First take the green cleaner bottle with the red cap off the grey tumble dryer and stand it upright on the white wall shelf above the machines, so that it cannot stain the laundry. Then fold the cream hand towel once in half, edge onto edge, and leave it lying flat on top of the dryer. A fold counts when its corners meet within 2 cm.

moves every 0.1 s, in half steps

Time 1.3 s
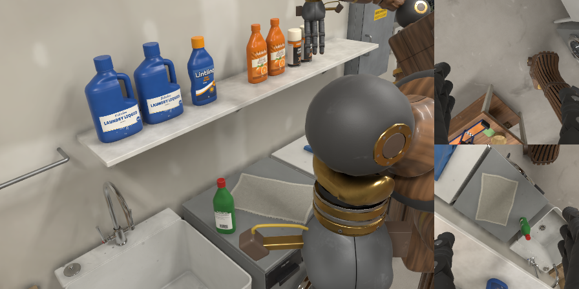C530 R577591574500600500490500401126t500425645i523574647m500574647r477574647e653569558 L524591311500600500510500599126t500576645i523426647m500426647r477426647e592574344

Rt500501500i500499500m500499500r500499500
R493512498496504501500t500505500i500495500m500495500r500495500
R480532495488508501500
R465558490479514499500t500504500i500496500m500496500r500496500
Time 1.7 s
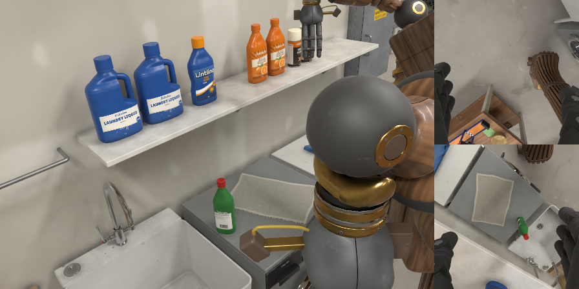C530 R574596573500600494486494401122t500429645i523569647m500569647r477569647e652571560 L524592311500600500510500599126t500576645i523426647m500426647r477426647e592574344

R449582486471520499500t500499500i500501500m500501500r500501500
R440598480465524500500t500511503i500495501m500495501r500495501
R437604476461526501500t500502500i500498500m500498500r500498500
R438604474461528501500t500512503i500493502m500493502r500493502
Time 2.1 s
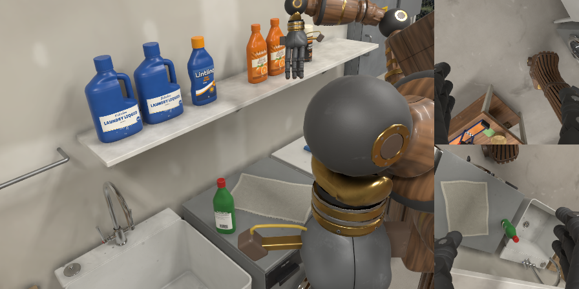C530 R560617568497595468468469411114t500434647i523566647m500566647r477566647e646580573 L524592312500600500510500599126t500576645i523426647m500426647r477426647e592574344

R439604470461528499500t500525502i500487502m500487502r500487502
R440602465461530499500t500503500i500499500m500499500r500499500
R438602466461530499500t500510500i500495500m500495500r500495500
R438604466461530499500t500484496i500509498m500509498r500509498
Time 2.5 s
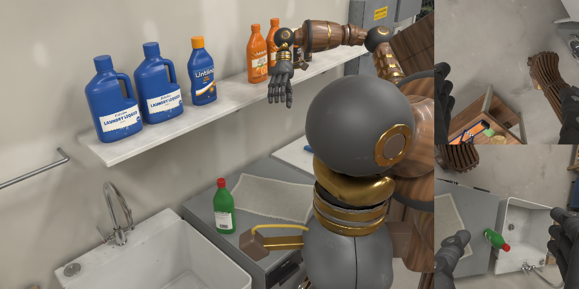C530 R547640560489582443449446433097t500445648i523560648m500560648r477560648e640597588 L524592311500600500510500599126t500576645i523426647m500426647r477426647e592574344

R440606463461532499500i500507498m500507498r500507498
R442606463461532499500t500487497
R442604463461534499500
R446602464461534499500
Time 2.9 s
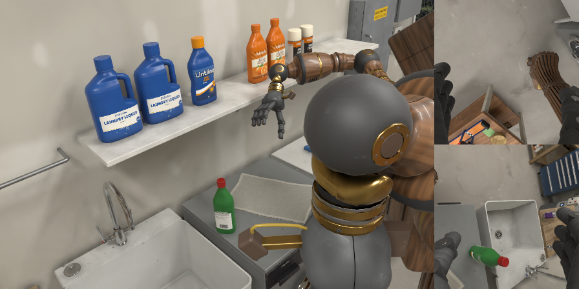C530 R534663551474562426435432466117t500433645i523567647m500567647r477567647e635621598 L524592312500600500510500599126t500576645i523426647m500426647r477426647e592574344

R451600469461534501500e499660523 Le500500500
R455590476463534501500e505644511
R462578489467530500500e506578501
R473570500471528499500e506556501
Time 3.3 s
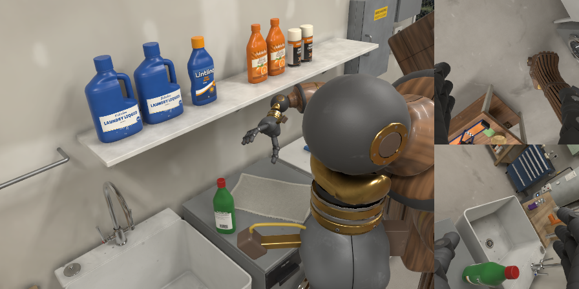C530 R525681547456541420431428501118t500431645i523567647m500567647r477567647e635647601 L524592312500600500510500599126t500576645i523426647m500426647r477426647e592574344

R475574506469530499500
R473582509465534498500 L501500498
R475590514461536499500
R478590518461536499500
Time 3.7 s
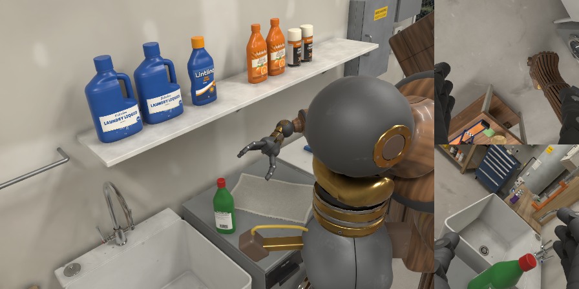C530 R519699549436519425435434538118t500431645i523567647m500567647r477567647e640671596 L524592311500600500510500599126t500576645i523426647m500426647r477426647e592574344

R482588519462538497500 L500498502
R485584514462540497500
R486584512462540495500
R486584512464540494500
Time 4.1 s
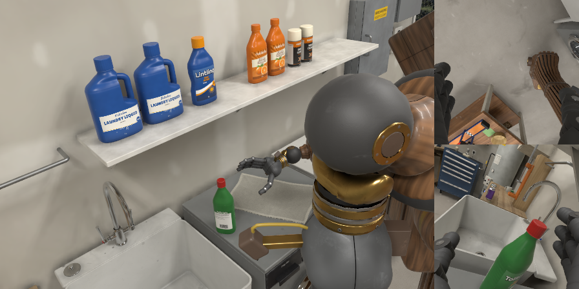C530 R515717553417502444450453572118t500431645i523567647m500567647r477567647e646695583 L524591312500600500510500599126t500576645i523426647m500426647r477426647e592574344

R486586512464540494500
R486586510463540492500
R485584506465538492500
R484580502467538492500
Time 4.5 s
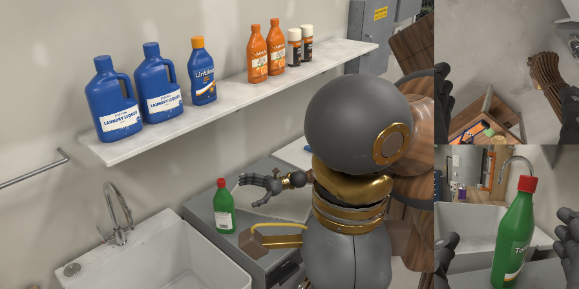C530 R511736555404495471472478594118t500431645i523567647m500567647r477567647e649714564 L524591312500600500510500599126t500576645i523426647m500426647r477426647e592574344

R485574497469534489500
R485564496472528488500
R486548495479520491500
R489534497486514493500
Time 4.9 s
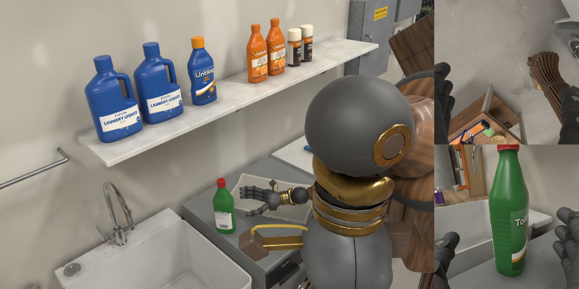C530 R508749555401499490490498599118t500431645i523567647m500567647r477567647e647723549 L524592311500600500510500599126t500576645i523426647m500426647r477426647e592574344

R494520499493508496500
hold
hold
R502498500
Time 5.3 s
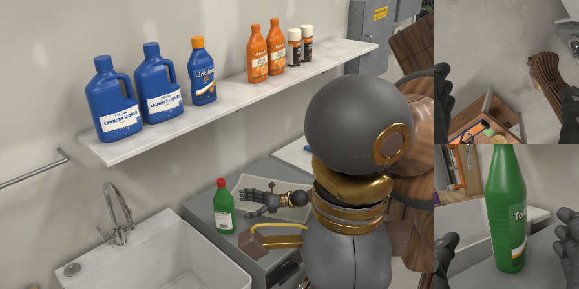C530 R507751555400500492492500600118t500431645i523567647m500567647r477567647e646725547 L524591312500600500510500599126t500576645i523426647m500426647r477426647e592574344

hold
hold
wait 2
R485498499t500506500i500495500m500495500r500495500
R465500498
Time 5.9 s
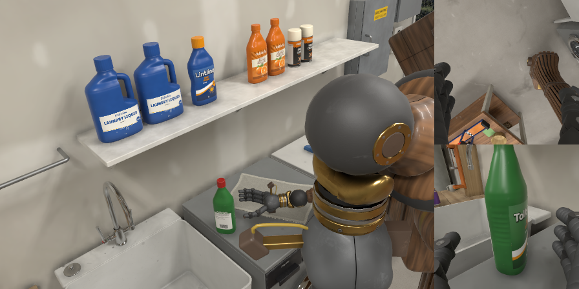C530 R505750555400500492492500600113t500434645i523565647m500565647r477565647e645725546 L524591312500600500510500599126t500576645i523426647m500426647r477426647e592574344

R446500497i500495500m500495500r500495500
R433502496i500495500m500495500r500495500
R435500495t500501500i500495500m500495500r500495500
R443500495t500502500i500495500m500495500r500495500
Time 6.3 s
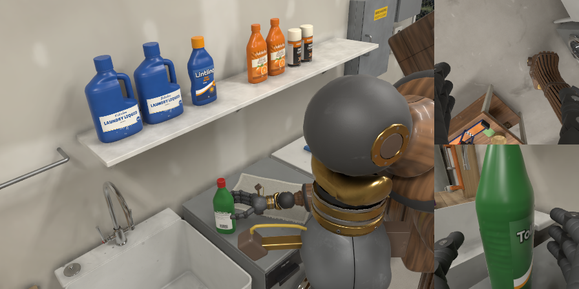C530 R491751554400500492492500600104t500437645i523559647m500559647r477559647e632728542 L524592312500600500510500599126t500576645i523426647m500426647r477426647e592574344

R458498498t500503500i500495500m500495500r500495500
R473498498t500503500i500495500m500495500r500495500
R487498499t500504500i500495500m500495500r500495500
Rt500504500i500495500m500495500r500495500
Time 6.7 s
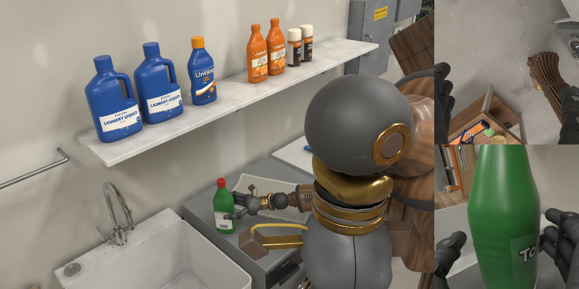C530 R486751553400500492492500600095t500441645i523553647m500553647r477553647e625728540 L524591312500600500510500599126t500576645i523426647m500426647r477426647e592574344

R500500500t500504500i500495500m500495500r500495500
Rt500504500i500495500m500495500r500495500
Rt500504500i500495500m500495500r500495500
Rt500505500i500495500m500495500r500495500
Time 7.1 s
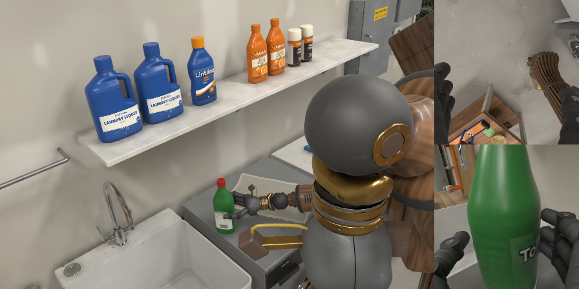C530 R486751553400500492492500600085t500445645i523548646m500548646r477548646e625728540 L524591312500600500510500599126t500576645i523426647m500426647r477426647e592574344

Rt500505500i500495500m500495500r500495500
Rt500505500i500495500m500495500r500495500
Rt500505500i500499500m500499500r500499500
Rt500505500i500501500m500501500
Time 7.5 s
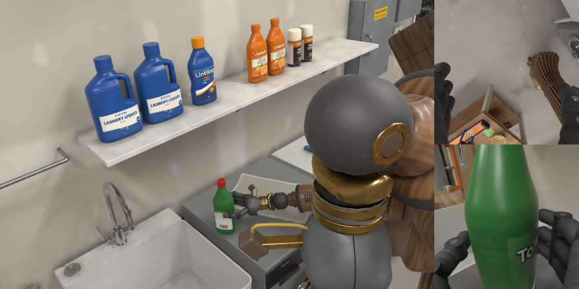C530 R486751553400500492492500600077t500450645i523545646m500545646r477545646e625728540 L524591312500600500510500599126t500576645i523426647m500426647r477426647e592574344

Rt500505500r500501500
Rt500505500m500501500
Rt500504500
Rt500504500
Rt500504500
Rt500504500
Rt500504500
Rt500500499i500499500m500499500r500499500
Rt500514498i500492500m500492500r500492500
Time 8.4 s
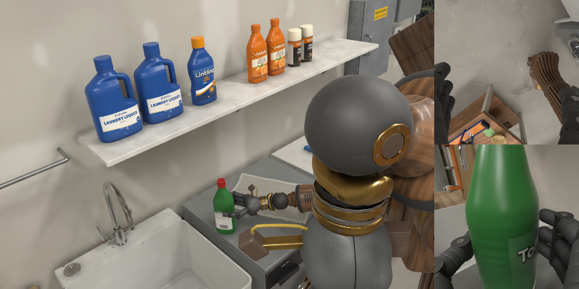C530 R486751553400500492492500600070t500457645i523546646m500545646r477545646e625728540 L524592311500600500510500599126t500576645i523426647m500426647r477426647e592574344

Rt500528494i500484499m500484499r500484499
Rt500537489i500479498m500479498r500479498
hold
Rt500536488i500477496m500477496r500477496
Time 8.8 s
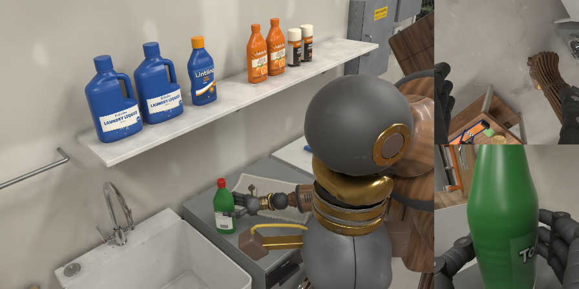C530 R486751553400500492492500600063t500462644i523543647m500542647r477542647e625728540 L524592312500600500510500599126t500576645i523426647m500426647r477426647e592574344

hold
Rr500477496
hold
R500500502
hold
R500500502
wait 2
R500476500
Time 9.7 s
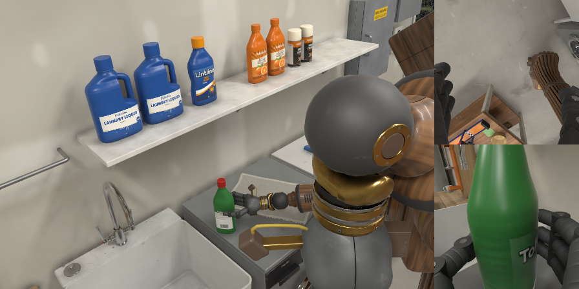C530 R486751553400500492492500600062t500462644i523542647m500542647r477542647e625728540 L524592312500600500510500599126t500576645i523426647m500426647r477426647e592574344

R500452500500504498500
R507426504500516500500
R521414511500530502500
R531410509501540504500
